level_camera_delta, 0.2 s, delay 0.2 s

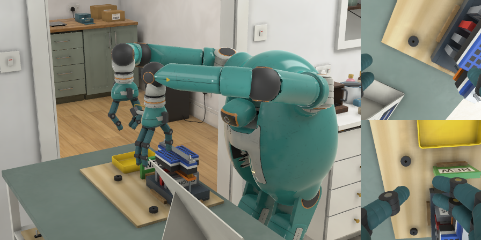R -180 596 1698, 1 100 0, 87 -1 50, 26, tips 0 -22 145, 12 21 147, -12 21 147. L -74 604 1469, 0 100 1, 57 -1 82, 110, tips 0 64 145, 12 -63 147, -12 -63 146. Base. Camera 797, 0 32 95, 100 0 0

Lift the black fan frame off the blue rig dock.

R553469533500499500499t500500500i500499501m500500500 L529488552497523502500t500500500i500500500m500500500
